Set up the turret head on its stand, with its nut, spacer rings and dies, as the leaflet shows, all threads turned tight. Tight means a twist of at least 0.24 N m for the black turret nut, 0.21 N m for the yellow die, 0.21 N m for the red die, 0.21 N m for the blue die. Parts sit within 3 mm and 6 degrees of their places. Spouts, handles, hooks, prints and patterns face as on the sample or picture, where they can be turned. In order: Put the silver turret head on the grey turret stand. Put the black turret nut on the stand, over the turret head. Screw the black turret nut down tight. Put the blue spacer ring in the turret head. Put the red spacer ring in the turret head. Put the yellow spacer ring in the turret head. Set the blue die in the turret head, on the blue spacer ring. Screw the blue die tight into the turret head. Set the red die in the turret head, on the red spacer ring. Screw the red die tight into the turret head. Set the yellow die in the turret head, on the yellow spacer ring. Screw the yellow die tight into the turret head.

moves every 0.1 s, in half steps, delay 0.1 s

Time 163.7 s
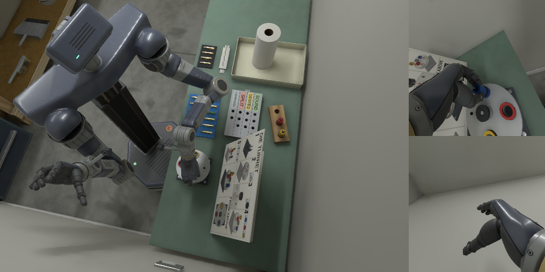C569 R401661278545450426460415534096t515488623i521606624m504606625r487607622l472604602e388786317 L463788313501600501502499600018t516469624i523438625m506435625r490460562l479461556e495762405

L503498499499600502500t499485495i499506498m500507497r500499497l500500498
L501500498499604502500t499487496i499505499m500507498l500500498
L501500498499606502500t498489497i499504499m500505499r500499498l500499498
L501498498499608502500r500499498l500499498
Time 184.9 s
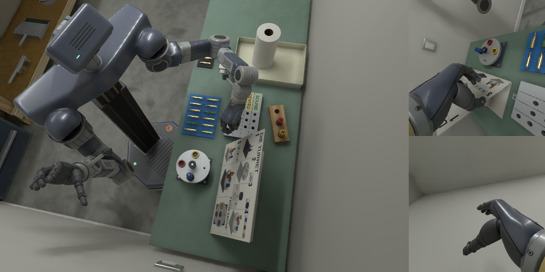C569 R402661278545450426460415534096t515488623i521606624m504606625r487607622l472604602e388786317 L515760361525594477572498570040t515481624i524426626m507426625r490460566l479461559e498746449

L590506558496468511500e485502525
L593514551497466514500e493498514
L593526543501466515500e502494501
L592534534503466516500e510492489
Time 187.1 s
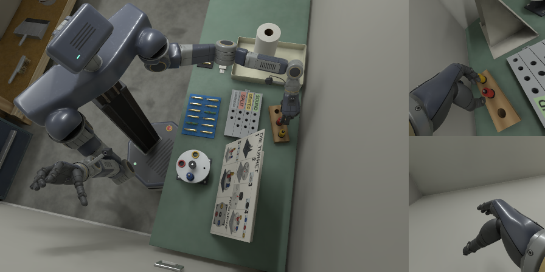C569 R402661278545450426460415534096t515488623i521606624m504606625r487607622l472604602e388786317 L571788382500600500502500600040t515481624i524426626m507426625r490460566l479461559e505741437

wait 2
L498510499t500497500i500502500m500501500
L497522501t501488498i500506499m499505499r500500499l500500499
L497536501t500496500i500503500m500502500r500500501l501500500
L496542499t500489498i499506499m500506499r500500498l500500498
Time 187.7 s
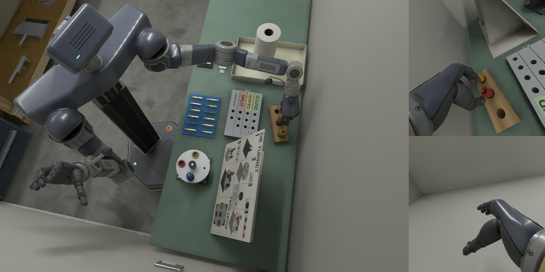C569 R402661278545450426460415534096t515488623i521606624m504606625r487607622l472604602e388786317 L571791381500600500502500600034t515477624i524428625m506427625r490460565l479461559e504743437

L496536499t499504501i500499500m500500501r500500501l500500501
L497522501501500498500t499500501i500503500m500502501
L496516501t500505501i501503500m500504500
L496512501i500504500m500505500
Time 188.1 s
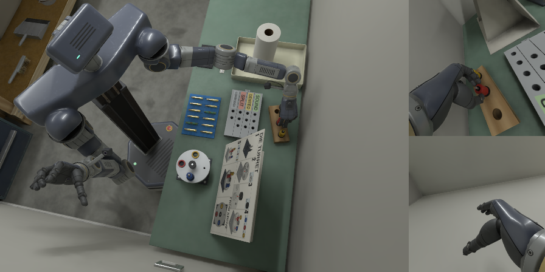C569 R402661278545450426460415534096t515488623i521606624m504606625r487607622l472604602e388786317 L571799381500600500502500600028t515474624i523431625m506430625r490460566l479461560e504746435

L498506499t500502500i500504500m500505500
L498500499500498500500t501489498i499503499m500503499r500500499l500500499
Lt502474493i499509497m499509496r500500497l500500497
L497496501500502500500t504463484i498515494m499515492l501500497
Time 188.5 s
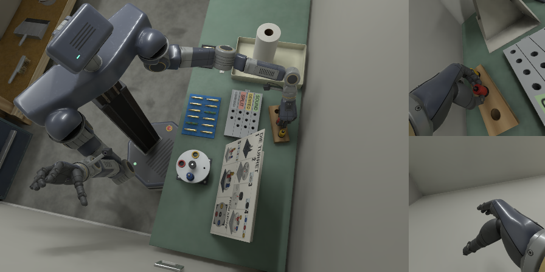C569 R402661278545450426460415534096t515488623i521606624m504606625r487607622l472604602e388786317 L571801381500600500501500600023t515474624i524436625m506436625r490460566l478461560e503746434

Lt503469487m499514493r500500497
Li497517494m500516493r500500497l501499498
Lt502473489i497516494m500515493r500500497l501500498
Lt502475490i498515495m500513494r500500497l500500498
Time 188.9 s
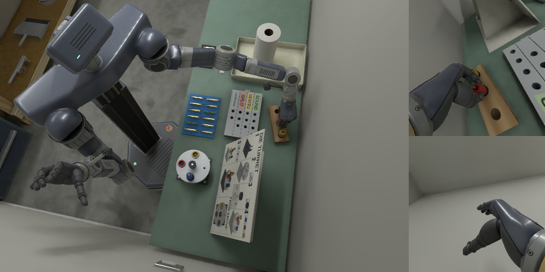C569 R402661278545450426460415534096t515488623i521606624m504606625r487607622l472604602e388786317 L571801381500600500502500600018t516469623i524436625m506436625r490460562l479460556e504746434

Lt501478492i499512497m499511496r500500497l500500498
Lt501481493i499510497m499509496l500500498
Lt501484495m500508497r500499497l500499498
L496496501t501487496i498507498m500507497l500499498
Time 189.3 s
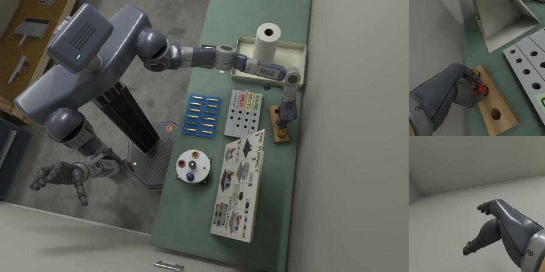C569 R402661278545450426460415534096t515488623i521606624m504606625r487607622l472604602e388786317 L571801381500600500502500600018t515469624i524436625m506436625r490460559l479460554e504746434

Lt500488497i498508498
Li498507498r499499499l500499499
Lt501486496l500499499
Lr499498499
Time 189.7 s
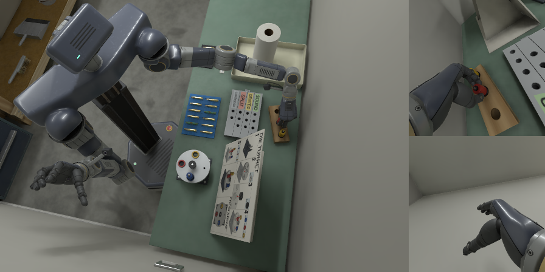C569 R402661278545450426460415534096t515488623i521606624m504606625r487607622l472604602e388786317 L571801382500600500502500600019t515471624i523437625m506436625r490459557l479459552e503746434

L497490501
L497476501e504486508
L492454499499498497500
L480432497498496493500
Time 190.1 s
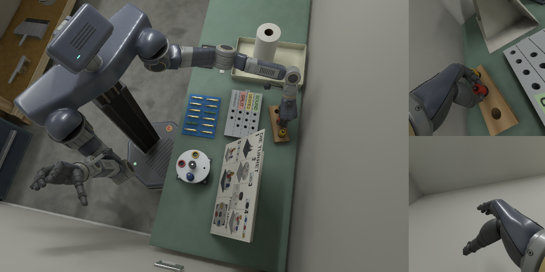C569 R402661278545450426460415534096t515488623i521606624m504606625r487607622l472604602e388786317 L571799382500600500502500600019t515470624i523437625m506436625r490457556l478458551e504745435

L463426496497496490500
L442434495494494487500
L427442492491490484500
L413444487489490483500e448532567
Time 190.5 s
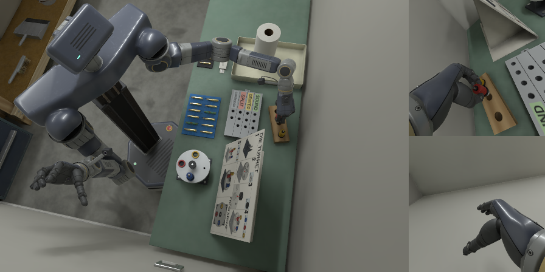C569 R402661278545450426460415534096t515488623i521606624m504606625r487607622l472604602e388786317 L564785381507600498498503600019t515470624i523437625m506436625r490457556l478458551e499747448

L403448486489490483500e446528558
L400452485491490484500e446530547
L398456484490492486500e450530536
L398458484491492489500e455526527
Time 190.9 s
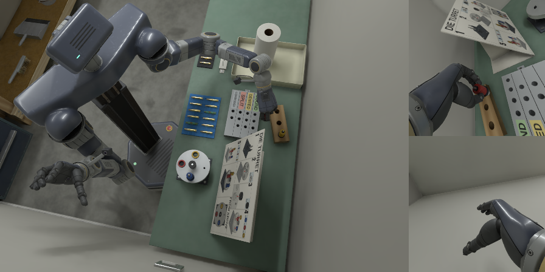C569 R402661278545450426460415534096t515488623i521606624m504606625r487607622l472604602e388786317 L545774378521597491490511599019t515470624i523437625m506436625r490457556l478458551e486754461

L398458482492490491500e463522521
L397462480492490493500e470518513
L396468475493492496500e482514504
L398476469494492498500e496510494
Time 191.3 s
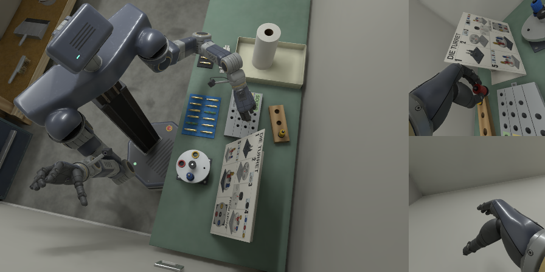C569 R402661278545450426460415534096t515488623i521606624m504606625r487607622l472604602e388786317 L523765374530595487484518597019t515470624i523437625m506436625r490457556l478458551e477760466

L400482466496490501500
L402490458497490503500
L404498452498490506500
L408504447501490509500
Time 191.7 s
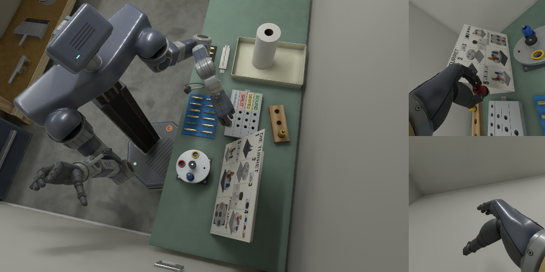C569 R402661278545450426460415534096t515488623i521606624m504606625r487607622l472604602e388786317 L502762366531594486477522595019t515470624i523437625m506436625r490457556l478458551e479762462

L412510442501490511500
L417518440502490511500
L418522438504490514500e550496373
L420524437503488516500e533496366
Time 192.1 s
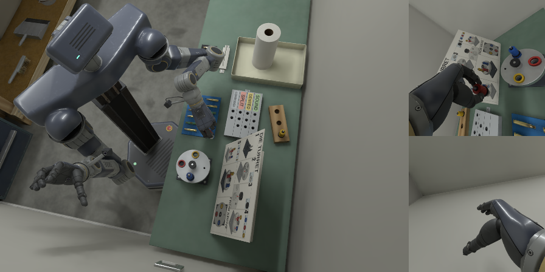C569 R402661278545450426460415534096t515488623i521606624m504606625r487607622l472604602e388786317 L483765353525596489468519593019t515470624i523437625m506436625r490457556l478458551e492762442

L420526437504488518500e514502367
L420528437506490519500e494506375
L424530438506490519500e480510392
L433536448507490517500e473512417
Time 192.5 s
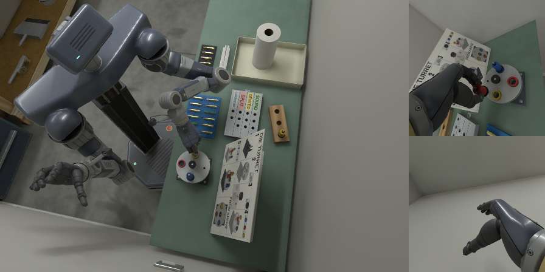C569 R402661278545450426460415534096t515488623i521606624m504606625r487607622l472604602e388786317 L465771339512599495458510590019t515470624i523437625m506436625r490457556l478458551e496762413

L445538458507492515500
L465532473504496512500
L483522488
L494510498499500502500
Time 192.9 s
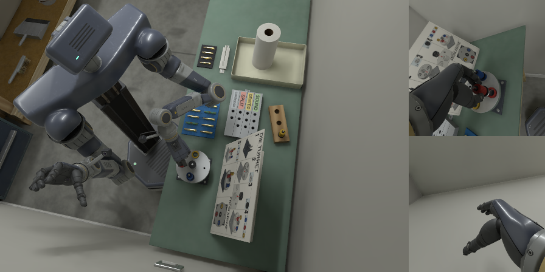C569 R401661278545450426460415534096t515488623i521606624m504606625r487607622l472604602e388786317 L453779329501600500452500588019t515470624i523437625m506436625r490457556l478458551e490765399

L499502504
hold
hold
hold
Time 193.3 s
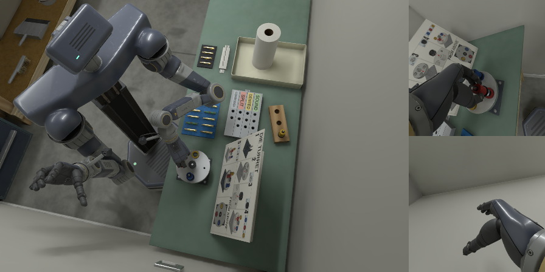C569 R401661278545450426460415534096t515488623i521606624m504606625r487607622l472604602e388786317 L453781329500600500452500588019t515470624i523437625m506436625r490457556l478458551e490766400

hold
L499498502
L501500503
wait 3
L497502501
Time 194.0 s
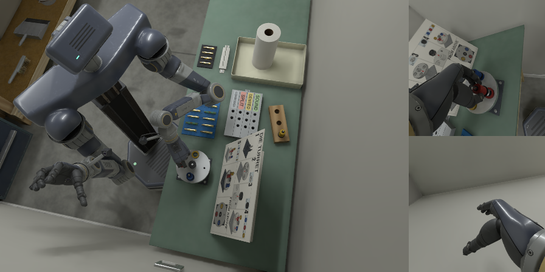C569 R401661278545450426460415534096t515488623i521606624m504606625r487607622l472604602e388786317 L453781329500600500452500588019t515470624i523437625m506436625r490457556l478458551e490766400

L496506501
L497510501
L499510502t501485495i499508497m500506498
L499510502
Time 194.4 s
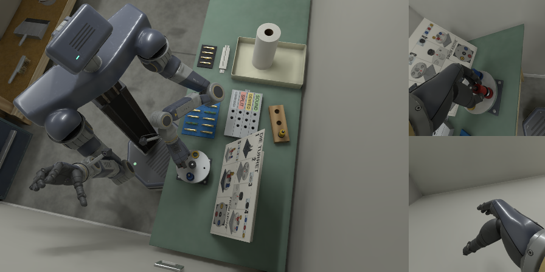C569 R401661278545450426460415534096t515488623i521606624m504606625r487607622l472604602e388786317 L453783329500600500452500588019t515470624i523437625m506436625r490457556l478458551e489767401

L497510501
L497512501t501484495i499509498m500507498
L499512502t501482494i499510497m500508497
L501510503
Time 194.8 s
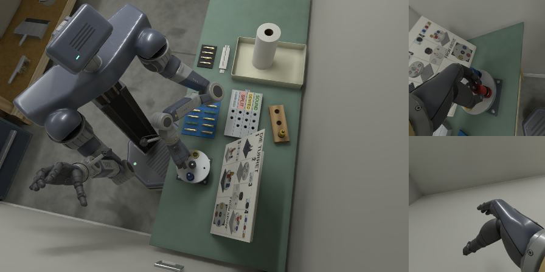C569 R401661278545450426460415534096t515488623i521606624m504606625r487607622l472604602e388786317 L452786328500600500452500588019t515470624i524437625m506436625r490457556l478458551e489769403

L501508503
L499504502t502484495i498509497
Li498508497m500507497
hold
hold
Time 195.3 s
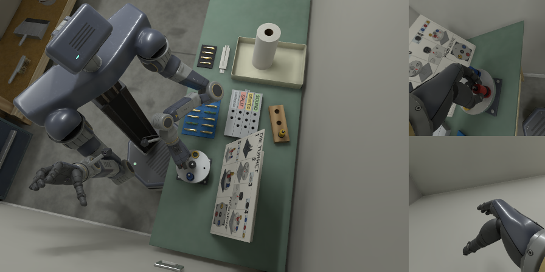C569 R401661278545450426460415534096t515488623i521606624m504606625r487607622l472604602e388786317 L453787329500600500452500588019t514470624i523437625m506436625r490457556l478458551e488769404

L499500502500522500500t503485496m499506498e514490522
L499500502500548500500
L499500502500574500500i499507498
L499502502500594500500t501485496
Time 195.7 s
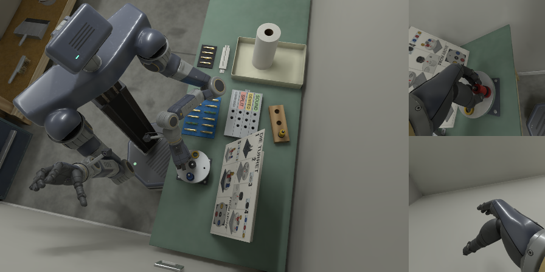C569 R401661278545450426460415534096t515488623i521606624m504606625r487607622l472604602e388786317 L453787329501600500475500597019t515470624i523437625m506436625r490457556l478458551e491768409

L499502502500600500500
L499502502499600502500t501486496
L499502502499598502500
L499502502500598500500
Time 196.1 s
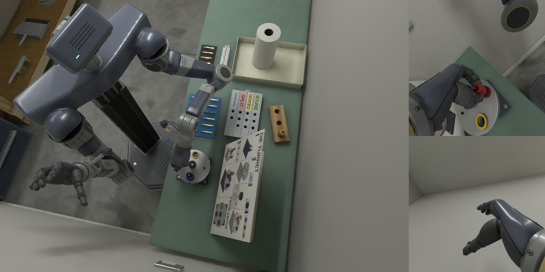C569 R402661278545450426460415534096t515488623i521606624m504606625r487607622l472604602e388786317 L453788329500600500548500588019t515470624i523437625m506436625r490457556l478458551e499759417

L499502502500602500500
L497502501502604501500
L497502501502606501500
L497502501500606500500e491464404
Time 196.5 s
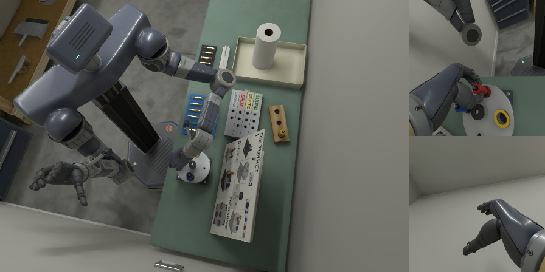C569 R402661278545450426460415534096t515488623i521606624m504606625r487607622l472604602e388786317 L453788329500600500596500529019t515470624i523437625m506436625r490457556l478458551e501752407

L497502501501606498500t500487496m501505498
L497502501501604498500
L497500501503588499500e472464421
L497502503503564499500t500489497i499506498m500504499e484454442
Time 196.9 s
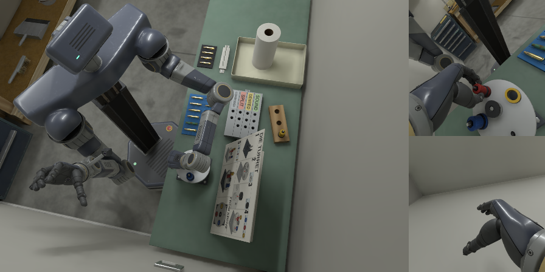C569 R401661278545450426460415534096t515488623i521606624m504606625r487607622l472604602e388786317 L453788328500600499589500454019t515470624i524437625m507436625r490457556l478458551e498744387

L497502503501520498500t500495499i500503500m500502500
L497502503501472498500t500501500i500499500m500499500e512498519
L499502504500432500500t500502500i500498500m500498500
L499502504500406500500t500503500i499497500m500497500e529530582
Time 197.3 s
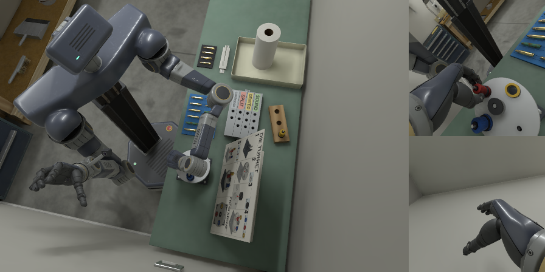C569 R401661278545450426460415534096t515488623i521606624m504606625r487607622l472604602e388786317 L453788328500600500588500453022t515472624i524435625m507435625r490457556l478458551e498739382

L499500504500394500500t500503500i500497500m500497500
L499500504500392500500i500498500e521528598
L499500504500394500500i500498500m500498500r500501502l500501501
L499498502500396500500t500501500r500502506l501502505
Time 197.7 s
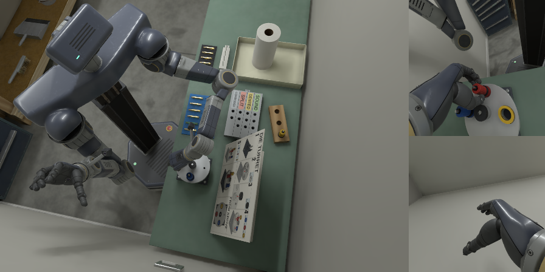C569 R401661278545450426460415534096t515488623i521606624m504606625r487607622l472604602e388786317 L453788329501600500595499531028t515475624i524432625m507432625r490457556l478458551e504745402

L496498501499400502500t500501500i500498500r500501504l500501504
L496498501499404502500m500499500r500501503l501502504e476558547
L497500501500404500500r500502504l501502503e462576525
L500500500501400498500l501501503
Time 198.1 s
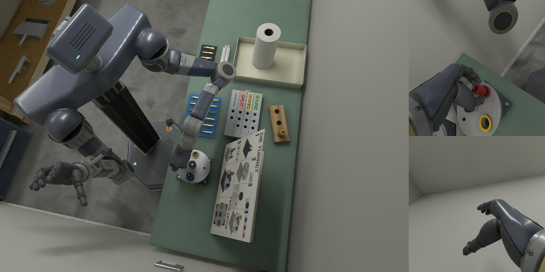C569 R402661278545450426460415534096t515488623i521606624m504606625r487607622l472604602e388786317 L453788329500600500548500588031t515476624i524430625m507430625r490459561l478461556e502753417

L500498500500406500500t500496500i500504500m500505500r500500504l500500503
L498498499500422500500
L498500499501452498500t500496500i500504500m500505500
L499500502501500498500t500499500i500500501m500501500
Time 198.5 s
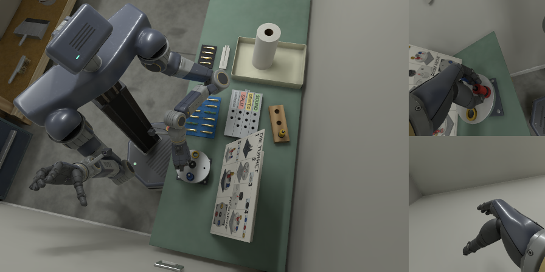C569 R401661278545450426460415534096t515488623i521606624m504606625r487607622l472604602e388786317 L453788328499600500487500599024t515473624i524434625m507434625r490460566l478461559e495763414

L499502502501544498500t502484495i499507498m499508497r500500499l501499499
L501502503503576499500t503473490i498512496m499512494r500500497l501500497
L501502503502592501500t502475491l501500497
L499500502500598500500t501474490i499512496m500514494r500500497l501500497
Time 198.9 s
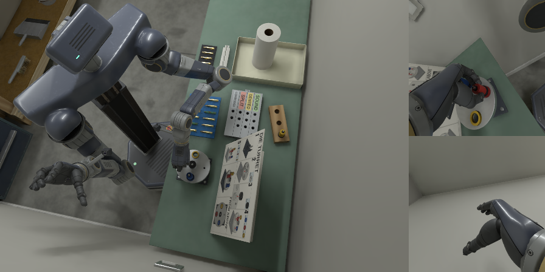C569 R401661278545450426460415534096t515488623i521606624m504606625r487607622l472604602e388786317 L453788329501600501525499597018t517469623i523436625m506436624r490460564l479461558e498760417

L500498500500600500500t501473490r500500497l501500497
L500498500499604502500t500475491
L500500500499606502500t500478492i498509497m499512495r500500497l500500498
L497500501500608500500t499481494i498508498m499510497l500500498
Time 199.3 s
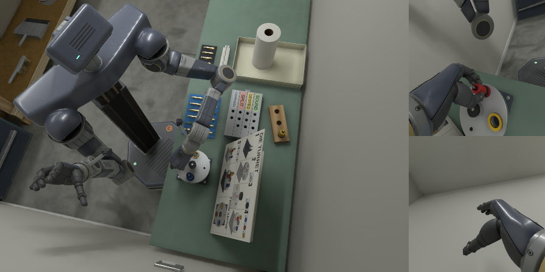C569 R402661278545450426460415534096t515488623i521606624m504606625r487607622l472604602e388786317 L453788329501600500585499552018t516469624i524437624m507436625r490460561l479461554e502752412

L497498501500610500500t499484495i498507498m499509497r500499497l500499498e489464401
L498498499502610501500t499485495i499506498
L497500501502608501500t499487496i499505498m500508497l500499499e472460397
L497498501500592500500t499488497i499505499r500499499l500499499
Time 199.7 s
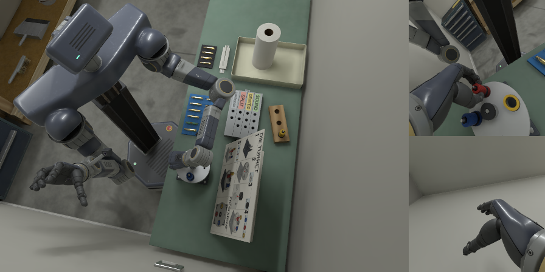C569 R402661278545450426460415534096t515488623i521606624m504606625r487607622l472604602e388786317 L453788329500600500596500472019t516470624i524436625m506436625r490459558l479460552e500745392

L496498501500568500500e476468439
L497498503501540498500t499487496r500499499l500499499
Lt498488496m499507497r499499499
hold
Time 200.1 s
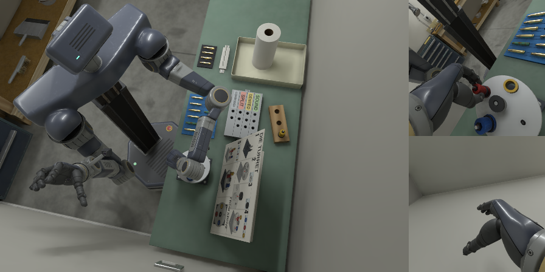C569 R401661278545450426460415534096t515488623i521606624m504606625r487607622l472604602e388786317 L453788329500600500575500434019t516470624i523437625m507436625r490458557l478459551e496739379

L497498501t497493498i500501499m500504498r500499499
L497498501500498500500t498493498m500504499
L497498501500482500500t499497500i500501500m500502500
L497498501500458500500t500501500i500500501m499500500r500501500e517508531
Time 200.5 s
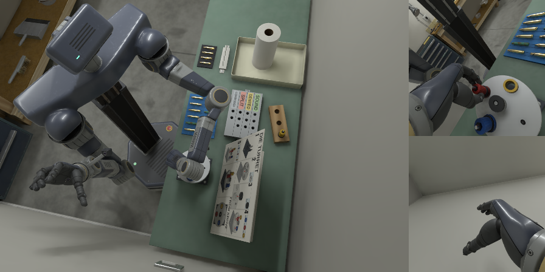C569 R401661278545450426460415534096t515488623i521606624m504606625r487607622l472604602e388786317 L453788329500600500577500436020t515471624i524436625m506435625r490458556l478459551e496739379

L497500503500430500500t500502500i500499501m500499500
L499500504500406500500t501502500i500497500m500497500e533526583
L501500503500394500500t501502500m500496500
L501500504500392500500i500497500
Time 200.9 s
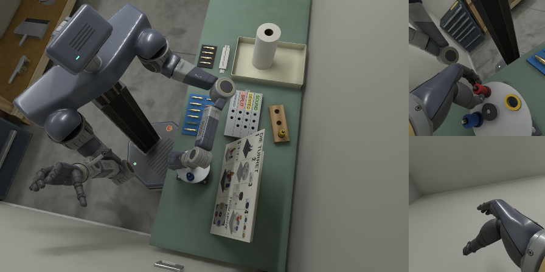C569 R401662278545450426460415534096t515488623i521606624m504606625r487607622l472604602e388786317 L453788328501600500599499490025t515474624i524434626m506433625r490459556l478459551e501743391

L499498504498392499500i500498500m500498500r500501502l500501501e514524596
L497498501498394499500t500501500i500498500r500501506l500502505
L497498501499398502500m500499500r500500505l500501504e496526566
L497500501499402502500t499501500i500499500r500500503e471564547
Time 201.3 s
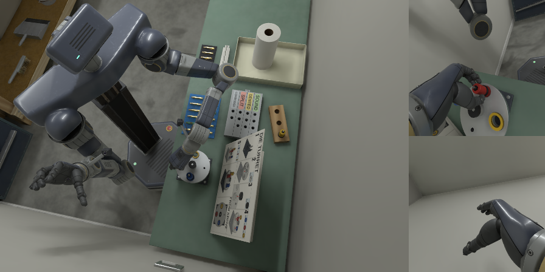C569 R401661278545450426460415534096t515488623i521606624m504606625r487607622l472604602e388786317 L453788329501600500576499565029t516475624i524431625m506431625r490460560l478460554e504748411

L497500501500402500500r500500502l501501503e461574522
L499498502500400500500r500500502
L500498500500406500500t500495500i500505500m500505500r500500504l501501504
L498500499501424498500
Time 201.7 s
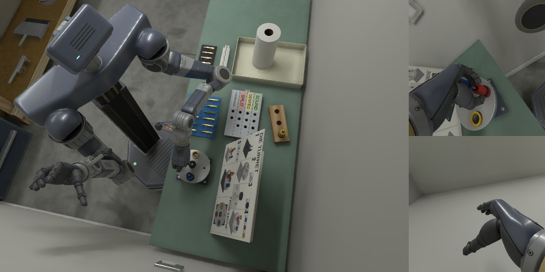C569 R401661278545450426460415534096t515488623i521606624m504606625r487607622l472604602e388786316 L453788329499600500511500599030t515476624i524431625m506431625r490459563l479461557e497761418

L500502500501456498500i500505500m500505500
L499502502501504498500t501494499i499503499m500502499
L499502502503548499500t502483495i499507498m500507497r500500498l500499498
L499502502503578499500t502476491i498511496m500510495r500500497l501500497
